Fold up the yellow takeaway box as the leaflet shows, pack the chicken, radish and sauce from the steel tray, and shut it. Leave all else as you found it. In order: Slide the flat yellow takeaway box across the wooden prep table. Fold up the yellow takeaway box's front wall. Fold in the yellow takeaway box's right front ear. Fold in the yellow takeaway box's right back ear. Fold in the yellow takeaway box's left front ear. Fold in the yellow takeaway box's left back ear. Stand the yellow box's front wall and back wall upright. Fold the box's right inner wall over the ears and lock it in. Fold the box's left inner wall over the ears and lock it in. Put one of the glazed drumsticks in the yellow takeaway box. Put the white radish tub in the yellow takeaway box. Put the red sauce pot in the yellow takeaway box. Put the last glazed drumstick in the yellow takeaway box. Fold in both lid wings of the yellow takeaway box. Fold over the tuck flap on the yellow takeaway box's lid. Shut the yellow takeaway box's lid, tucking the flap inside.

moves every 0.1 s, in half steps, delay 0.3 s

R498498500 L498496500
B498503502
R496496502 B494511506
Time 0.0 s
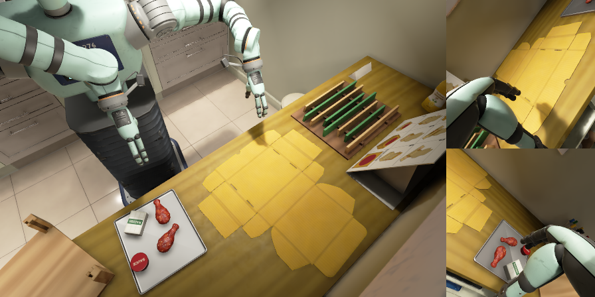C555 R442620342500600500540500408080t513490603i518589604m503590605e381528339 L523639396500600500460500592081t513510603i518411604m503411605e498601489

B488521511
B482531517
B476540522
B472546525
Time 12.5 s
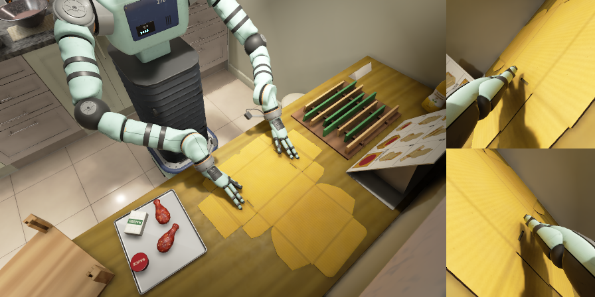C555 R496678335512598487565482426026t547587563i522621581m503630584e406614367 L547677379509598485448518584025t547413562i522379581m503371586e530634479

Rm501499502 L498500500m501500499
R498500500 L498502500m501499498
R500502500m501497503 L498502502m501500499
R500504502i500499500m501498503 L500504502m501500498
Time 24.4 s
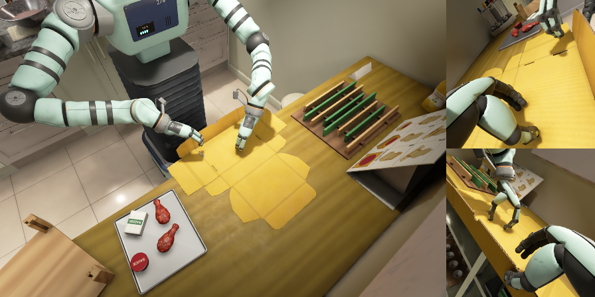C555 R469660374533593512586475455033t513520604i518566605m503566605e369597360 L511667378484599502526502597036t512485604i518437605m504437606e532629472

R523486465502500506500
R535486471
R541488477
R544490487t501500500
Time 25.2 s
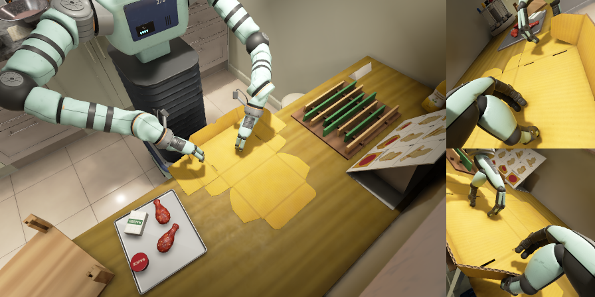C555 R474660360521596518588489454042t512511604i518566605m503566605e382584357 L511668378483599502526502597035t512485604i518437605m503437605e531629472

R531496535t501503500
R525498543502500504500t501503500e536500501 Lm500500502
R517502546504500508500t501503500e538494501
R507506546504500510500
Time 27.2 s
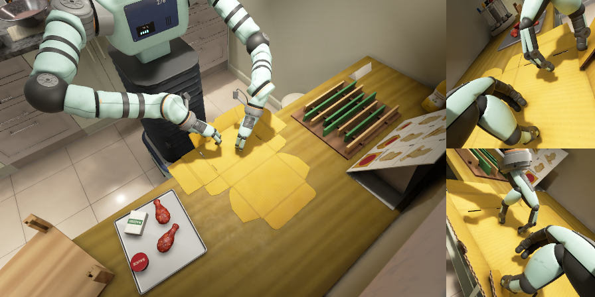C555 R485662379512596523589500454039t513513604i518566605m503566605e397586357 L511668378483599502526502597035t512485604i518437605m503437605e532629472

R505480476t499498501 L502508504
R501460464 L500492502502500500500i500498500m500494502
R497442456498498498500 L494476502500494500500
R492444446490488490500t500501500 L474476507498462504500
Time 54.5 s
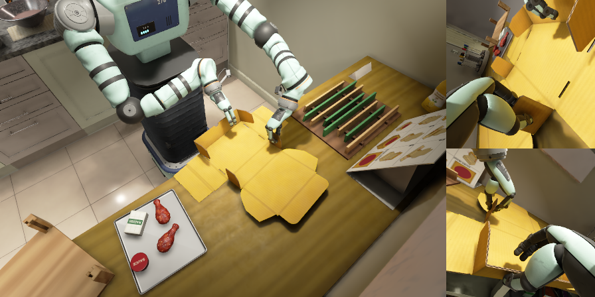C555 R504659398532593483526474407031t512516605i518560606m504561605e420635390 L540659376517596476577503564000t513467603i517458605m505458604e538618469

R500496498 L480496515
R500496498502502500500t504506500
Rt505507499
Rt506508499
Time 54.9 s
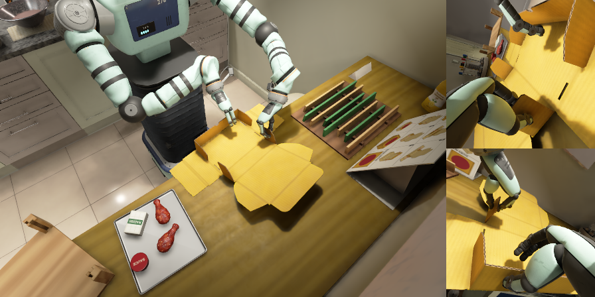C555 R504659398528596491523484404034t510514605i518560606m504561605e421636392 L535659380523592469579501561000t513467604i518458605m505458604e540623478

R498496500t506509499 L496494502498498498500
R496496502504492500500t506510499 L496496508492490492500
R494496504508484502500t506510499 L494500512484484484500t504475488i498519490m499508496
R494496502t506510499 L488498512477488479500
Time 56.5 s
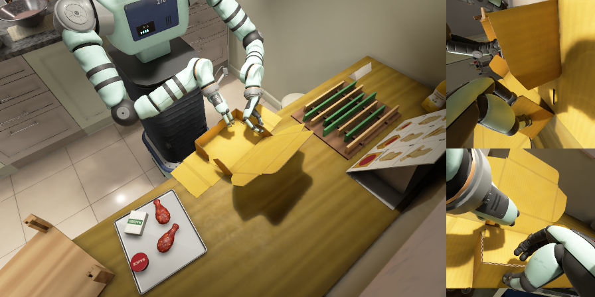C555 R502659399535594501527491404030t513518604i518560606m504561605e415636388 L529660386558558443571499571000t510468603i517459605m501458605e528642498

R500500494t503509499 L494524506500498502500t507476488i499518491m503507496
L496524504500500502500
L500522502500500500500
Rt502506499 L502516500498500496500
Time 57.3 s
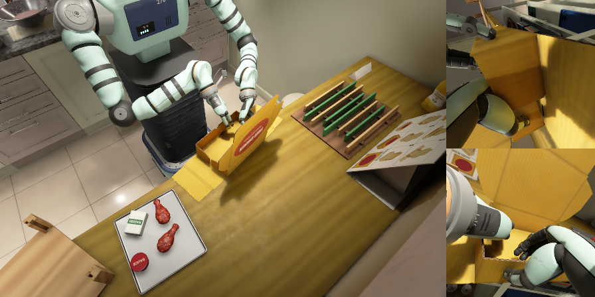C555 R501660398535594501526491404025t515523604i518560606m504561605e414636387 L526664389560554441569501572000t508466603i517457606m505457605e524646502

Rt499500500
hold
R498498500t499499500 L502508500502500498500
hold
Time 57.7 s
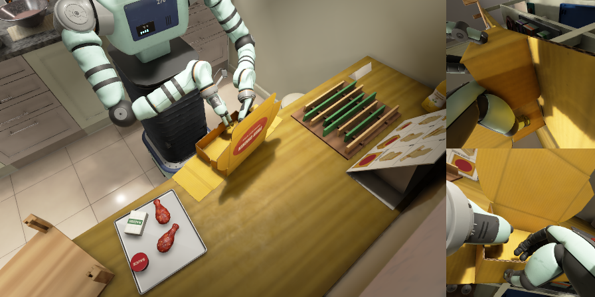C555 R502660398535594501526491404026t514522604i518560606m504561605e414636387 L526664389562549439570501572000t509466603i517457606m504457605e521647503

Rt500498500 L502508498502500500500
R498496500
R494490498t499498501e496494492
R486482494e492494488
R469466483 L502508500
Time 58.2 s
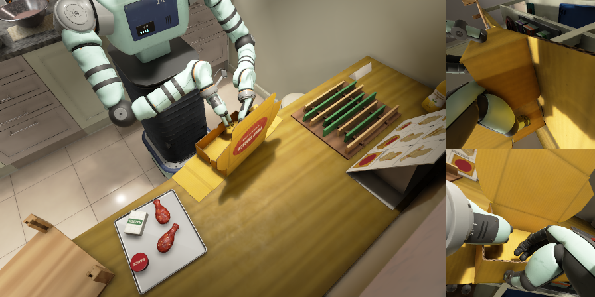C555 R501660398535593501526491404028t513520604i518560606m504561605e414636387 L526664389562549439570501572000t509466603i517457606m504457605e521647503

R455454467502498500500
R448456450502486502500e440474448
R442466434500472502500e418448424
R442478422500458504500e392428419
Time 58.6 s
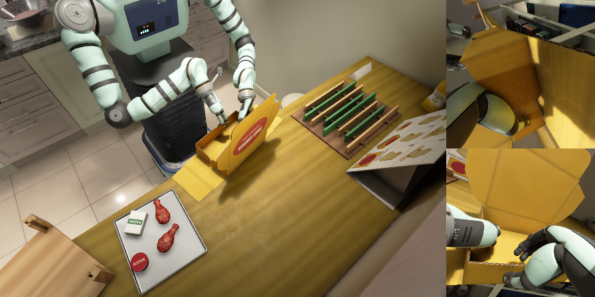C555 R497655395536593501527491404029t512518605i518560606m504561605e411636385 L526664389562549439570501572000t509466603i517457606m504457605e521647503

R441490416502446506500
R443494414502438506500
R445494414502438506500
R451496411502440506500
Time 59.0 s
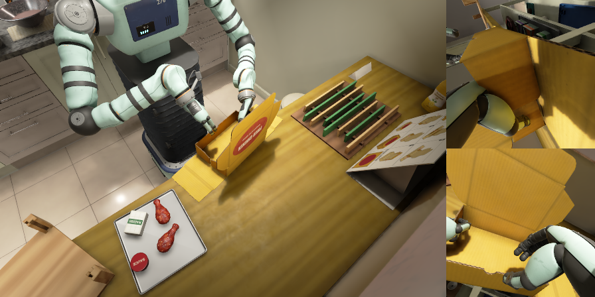C555 R484649380532594511550493414029t512518605i518560606m504561605e393626371 L526664389562549439570501572000t509466603i517457606m504457605e522647503

R465502411500442504500
R495512410498448504500
R521522413496456506500
R530534431494464506500
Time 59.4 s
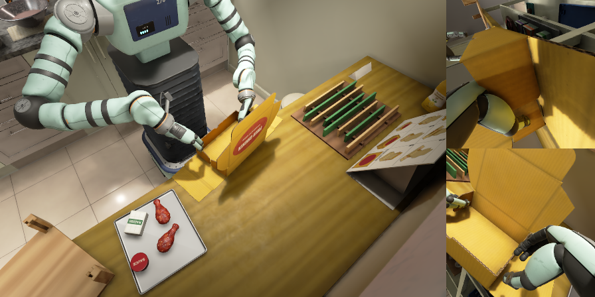C555 R472649359517595525587497450029t512518605i518560606m504561605e370605362 L526664389563549439570501572000t509466603i517457606m504457605e522647503

R527544451494474504500
R515552476496486502500
R506554496
R500546504
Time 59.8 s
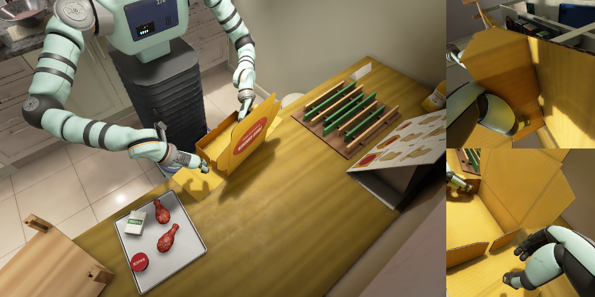C555 R476655344508596526596499474029t512518605i518560606m504561605e380605361 L526664389562549439570501572000t509466603i517457606m504457605e522647503

R498534504
R500520502
R498512502
R488510510500506502500 L502508498502504500500
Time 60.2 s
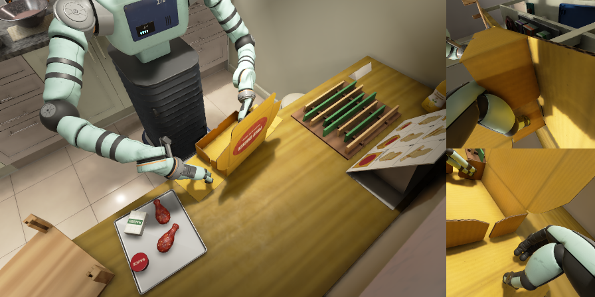C555 R477667342506597525597499477029t512518605i518560606m504561605e386612363 L526664389562549439570501572000t509466603i517457606m504457605e521647503

R476508517502510502500 L500508496502506500500
R471508521502512502500t500500499 L498508496502506500500
R471508521502514502500 L498508494502508500500
R469508519502514502500 L500508494502508500500
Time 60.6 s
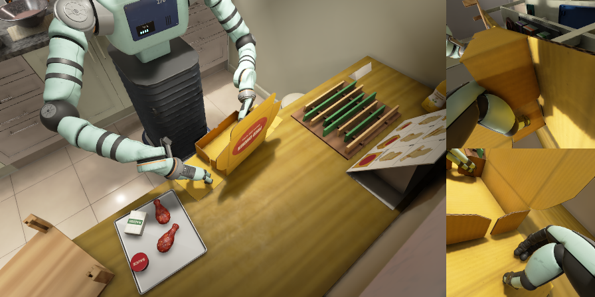C555 R475667343508597524596499474029t512518605i518560606m504561604e382613363 L526664388561549438571501570000t509466603i517457606m504457605e523646503

R471508519502512504500m499498501 L500508496502506500500
R482508513m499498502 L502508498502504500500
R492508506
R494510504
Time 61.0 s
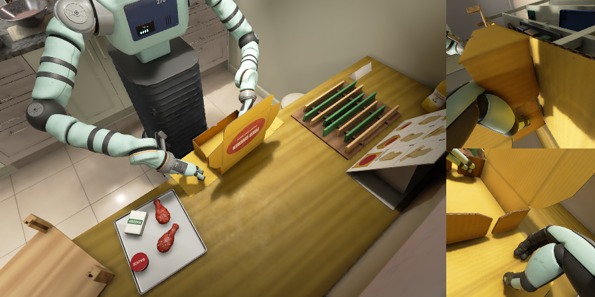C555 R470667347511597523593499464030t512518604i518560606m504562605e374611364 L525664387558549434575501566000t509467603i517457606m504457605e526644503

Rm499496501
R496510504t500496501i500504500m499499501
R498504502t500491501i500509500m499505501
R500494500502498502500t500486500i500514499m499512500
R502482498502498500500m499514500
R498470498506502496500t500492499m500512499
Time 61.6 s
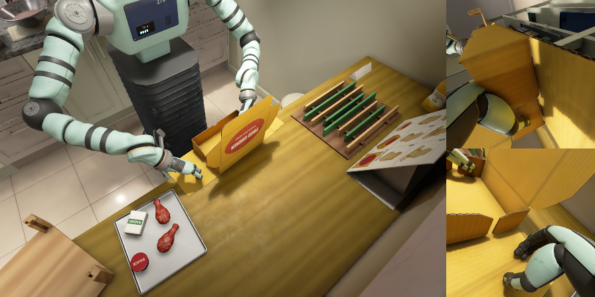C555 R469667347511597523593499464033t512516605i518562606m503563606e374611364 L525664388557549434575501566000t509467603i517457606m504457605e527643503

R472472507514512488500i500503500m501504499
R442480516521522477500m501500499 Lt508478489
R423486520527530471500m501498500 L502508500
R415488525529532467500
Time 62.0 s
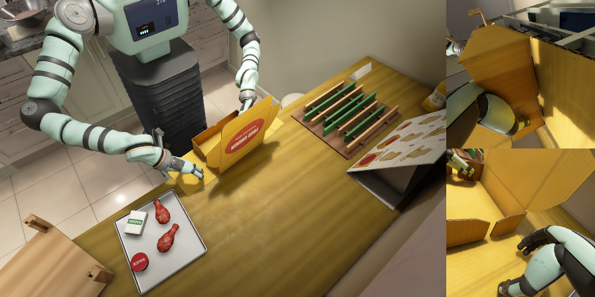C555 R469663347513595527593498462059t512504604i518575605m503577606e369609364 L525664387557549434575501566000t509467603i517457606m504457605e527643503

R415490527529534467500
R417496526529532469500
R429512520525526473500
R442534510519522479500
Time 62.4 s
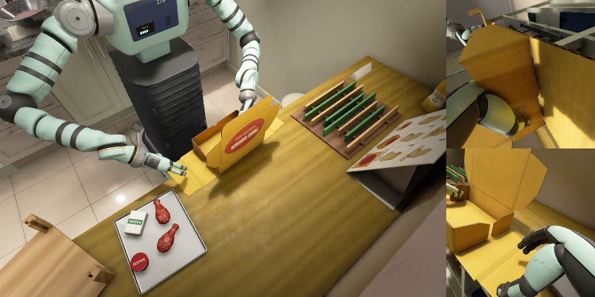C555 R452660352541583538580488441060t512503604i518576605m504576605e346607373 L525664387557549434575501566000t509467603i517458605m504458605e527643503

R464562501510512488500
R484582496
R500572500
R508550506
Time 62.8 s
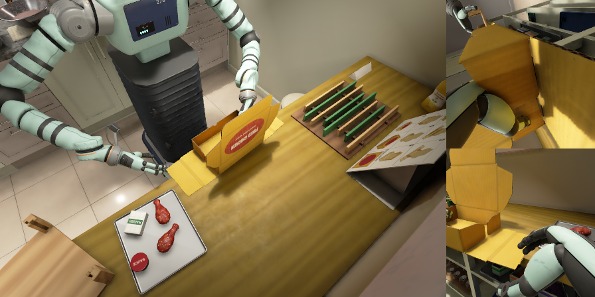C555 R438664355562567541565486425060t512503604i518576605m504576605e335619388 L525664387557549434575501566000t509467603i517458605m504458605e527643503

R506526506
R502506502500502502500
hold
hold
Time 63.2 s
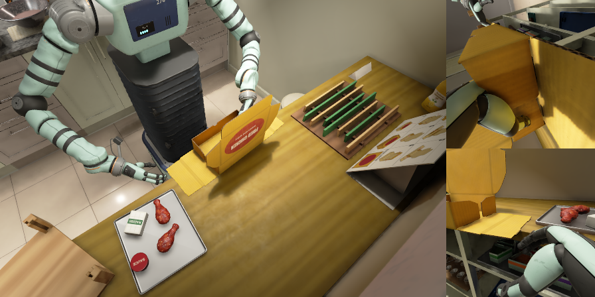C555 R438678355563566542565486425060t512503604i518576605m504576605e340630393 L525664387557549434575501566000t509467603i517458605m504458605e527643503

hold
hold
R502498502
hold
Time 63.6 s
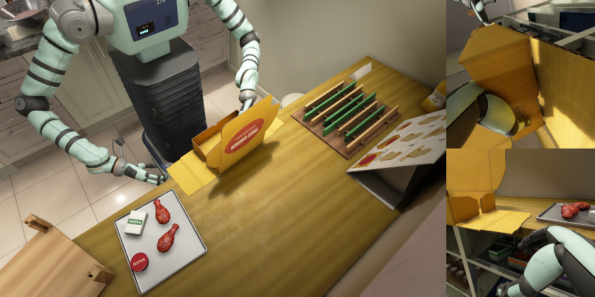C555 R438679355563566541564486425060t512503604i518576605m504576605e339629393 L525664387557549434575501566000t509467603i517458605m504458605e527643503

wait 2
R512500508
R522498515
R527484519
R525470517500498500500
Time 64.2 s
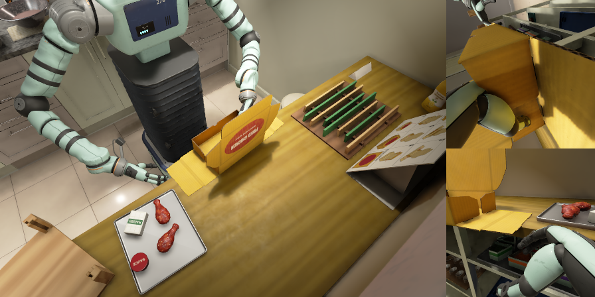C555 R439679355563566541564486425060t512503604i518576605m504576605e340629393 L525664387557549434575501566000t509467603i517458605m504458605e527643503

R516460508500494502500
R510452496498486504500
R507456482496472508500
R509464472494460510500
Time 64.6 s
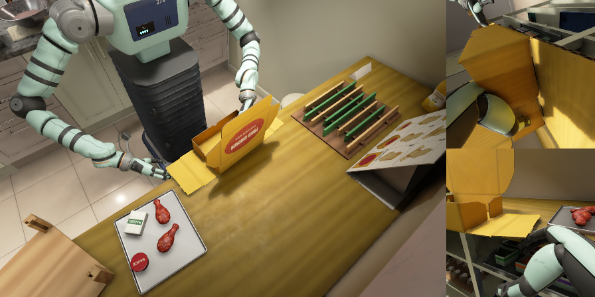C555 R444674359561567542566487426060t512503604i517576605m504576605e340624387 L525664387557549434575501566000t509467603i517458605m504458605e527643503

R517464465490458510500
R525462465488460508500
R533460467486462506500 Lt506477490m500507496
R539460469484464504500i501501500
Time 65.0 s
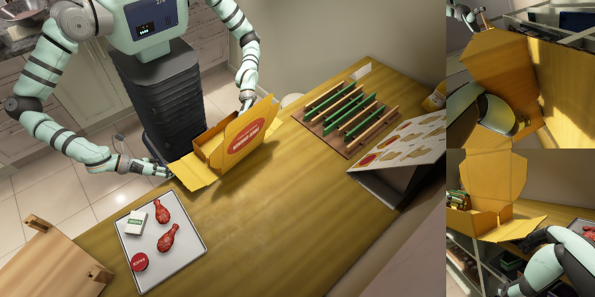C555 R445667354547572552581488443060t512503604i517575605m504576605e344621382 L525664387557549434575500566000t509467603i517458605m504458604e527643503

R543460473478466501500
R545462477472470497500 Lt506476489i498519490m501504498
R548462483466472495500e551482474
R550464493462474493500
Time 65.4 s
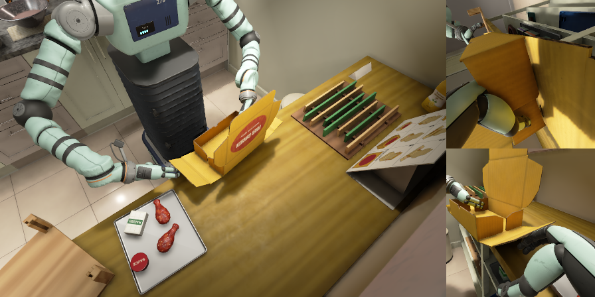C555 R453658346527580553595485473060t512503604i518575605m504576605e361618370 L525664387557549434575500566000t509468603i517458605m502459604e527643503

R550466505462474491500
R551466517462474489500
R551470522460476489500
R551476526462480489500i500502500
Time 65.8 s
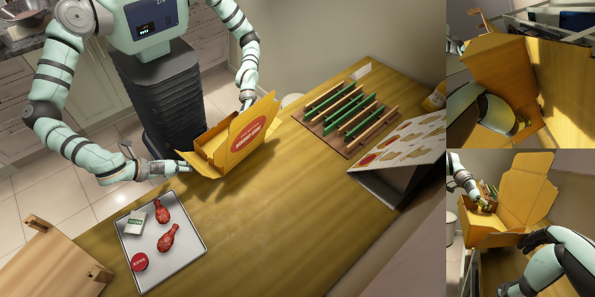C555 R464651343523591534597476499060t512503604i518575605m504576605e371615366 L525664387557549434575501566000t509468603i518458605m503459604e527643503

R551484530462484489500
R551494534462486489500
R547508537460488491500
R543522535460490491500i500503500 Li498518491m501506497
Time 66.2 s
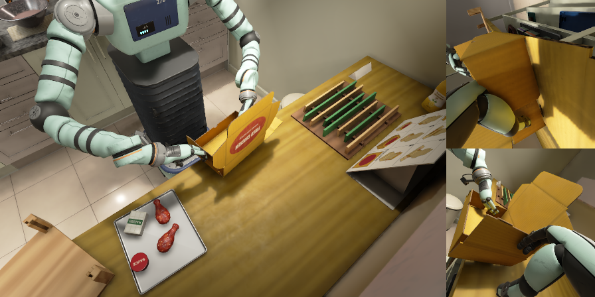C555 R475646348527596510593472522059t512503604i518575605m504576605e376616365 L525664387557549434575500566000t509468603i518458605m503458604e527643503

R535536527464488493500
R527548521468486497500
R516546512474488501500i500505499
R508534506480490503500
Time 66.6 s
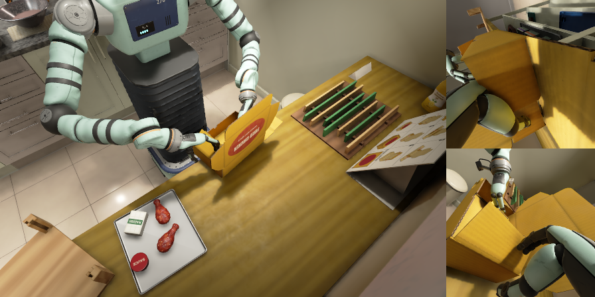C555 R485651354534593484589475539059t512503604i517574606m504576605e380621368 L525664387557549435575500566000t509467603i517458605m503458605e527643503

R502518502488494500500
Ri501500500
hold
Ri501498501
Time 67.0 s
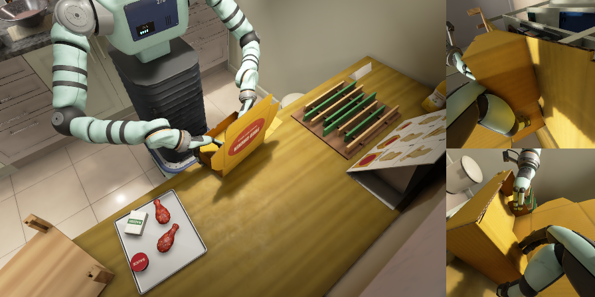C555 R487658355536589472585481549061t512503604i517579605m504576605e382625370 L525664387557549435575500566000t509467603i517458605m503458605e527643503

R500500500498500502500t500505501i501495501m500497500
R500504500496496502500t500511501i501489501m500492500
R502508500494492500500t500513500i500488500m500488500
R502510498492492500500t500510500i500489500m500488500
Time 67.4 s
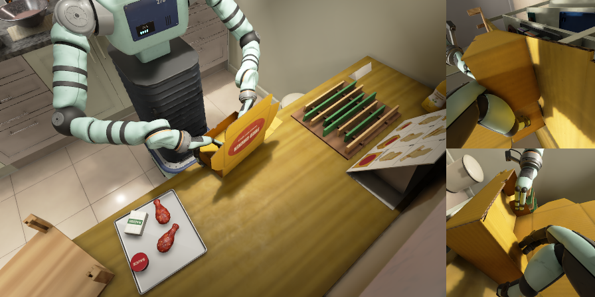C555 R487658355536589472585481549061t512503604i517579605m504576605e382625370 L525664387557549435575500566000t509467603i517458605m503458605e527643503

R500512496492492500500t500510500i500502500m500501500
R498512494492492500500t500509500
R498512496490492500500t500500499i500498500m500498500
R500510498490494500500t501501499i500492500m500493500
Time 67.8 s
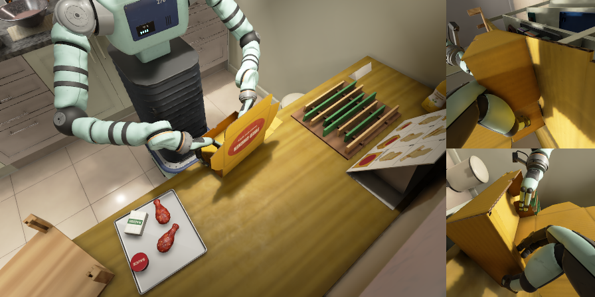C555 R488660355538587469582484555038t512517605i518570606m504566606e383625370 L525664387557549435575500566000t509467603i517458605m503458605e527643503

R500508498492498500500m500493499
R500506498492500502500
R500504498492498502500
R500504498492498502500t500503500i500495500m500496500 L500504500
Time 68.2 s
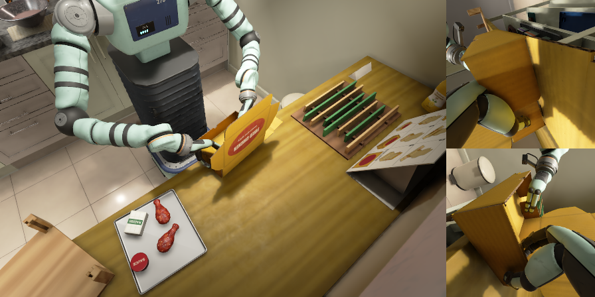C555 R488662354540585466579487560035t513520604i517570606m504566606e383626371 L525664387557549435575500566000t509467603i517458605m503458605e527643503

R500504498490500500500 L498502500
R498506494486498494500t500503499i500495499m500496500 L498500500
R496508490482496487500t500503499i500495499m500496499 L498498502
R494510488480498485500
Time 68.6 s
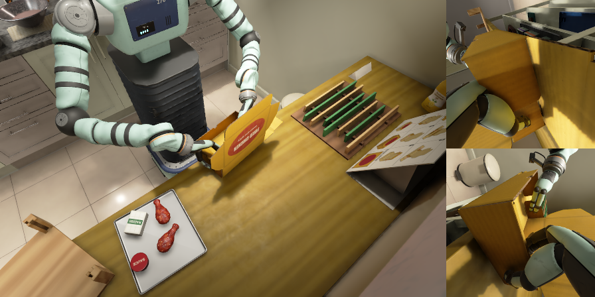C555 R488663354539584461579492561030t513522604i517566606m503563605e383626371 L525664387557549435575500566000t509467603i517458606m503458605e527643503

R494510488480498485500t500503500m500497500
R496506492488498490500t500503500i500496500 Lt505478490i498519490m501507496
Rt500504500i500496500m500497500 L500500500
Rt500505499i500494499m500496499 Lm500508495
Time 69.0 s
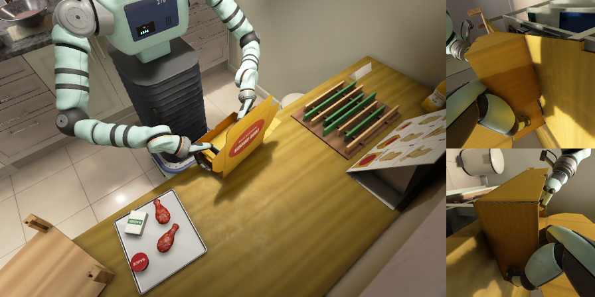C555 R488665352547574452577493564024t513525603i517563605m503560604e380629373 L525664387557549435575500566000t509467603i517458606m503458605e527643503

Rt500506498i500494499m500495499
Rt501507498i500494499m500495499 Lt505477489i498517491
Rt501508498i500494499m500495499 Lm501505497
R500496502t501509498i500493499m500495499
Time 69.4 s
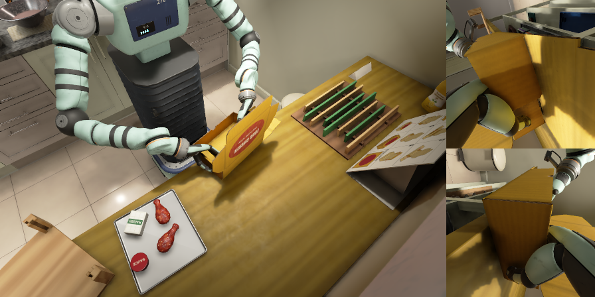C555 R488665351550571450576493565017t513528603i517559605m503558604e379631375 L525664387557549434575500566000t509468603i518458605m502458604e527643503

Rt501510497i500492499m500494499
R500494500t501512496i500492498m500494499 Li498519490
Rt502514495i500491497m501493498
R498494500t502515495i500490498m501492498
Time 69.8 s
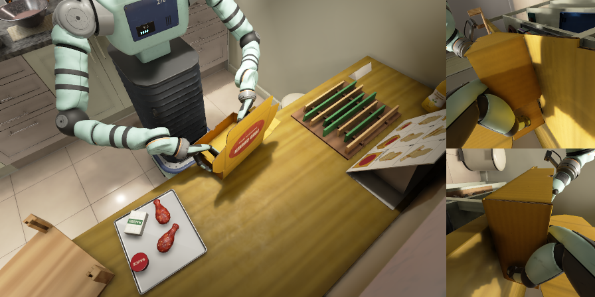C555 R488665351550571450576493565016t513528603i517558605m503557605e379631375 L525664387557549435575500566000t509467603i517458605m502458605e527643503

R498494502t502516494i500490498 Li498518491m502506497
R498494502t501517493i499489497
Rt501519493i499488496m500491497
R500494500 Lt505478490i498519490m501508496
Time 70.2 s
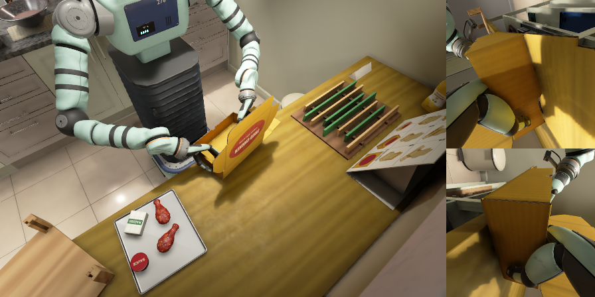C555 R488665351550571450576493565015t514528603i518557605m504556605e379631374 L525664387557549434575500566000t509467603i518458605m502458605e527643503

Rt502519493
Rt502520492 Lm500509495
R498498502t503523490i500486496m500490496
Rt503524489i500485495m500489496 L500502502500498500500
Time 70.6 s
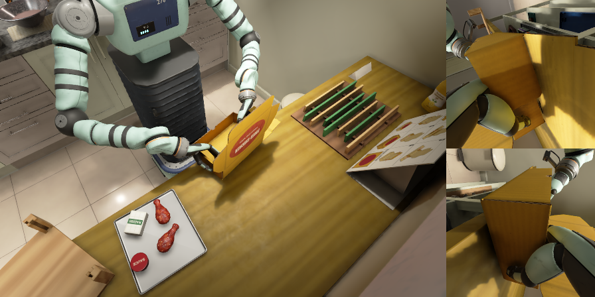C555 R488664351550571450576493565015t513528604i517557605m504556605e379630374 L525664387557549434575500566000t509467603i518458605m505458605e527643503

R500494502 Li498517491
R500492502t502519493i499488497m500491497
R500492502i499489497
Rt503522491i499487496m500490497
